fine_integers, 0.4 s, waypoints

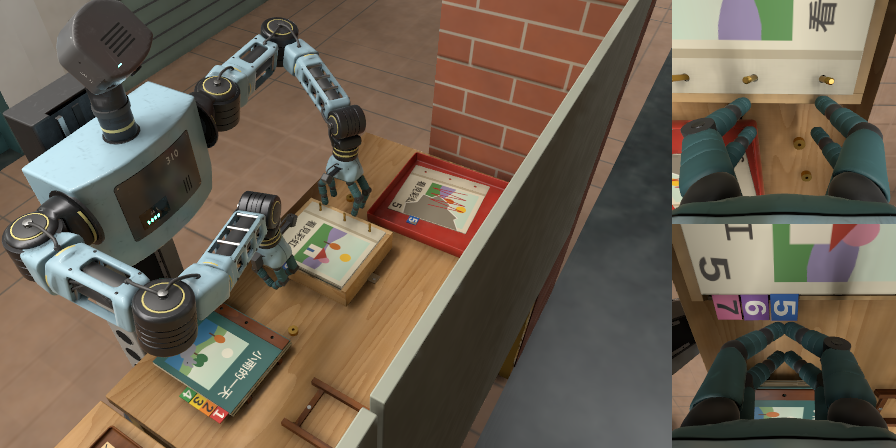R 300 79 62, 0 7 -100, 100 -4 0, 0, tips 19 -6 131, 19 7 131, -19 7 130, -19 -6 131. L 310 351 69, 0 -13 -99, -100 4 0, 66, tips 21 39 131, 19 -43 131, -19 -40 132, -19 40 131. Base. Camera 861 -528 1048, -38 59 -71, 86 51 -5
29961,7889,6212,-22278,-21429,-726,0,1866,-583,13051,1857,708,13068,-1857,688,13038,-1857,-599,13069,31013,35057,6940,21093,-22015,1373,6584,2117,3950,13109,1857,-4255,13138,-1857,-4047,13152,-1857,4003,13128,0,0,0

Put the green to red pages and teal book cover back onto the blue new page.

30004,7642,13109,-22263,-21448,-727,471,1854,-1074,13142,1857,975,13084,-1857,996,13039,-1857,-982,13075,30957,35326,13055,21141,-21959,1392,6484,1859,4025,13109,1857,-4032,13138,-1857,-4046,13167,-1857,4055,13128,0,4,-2
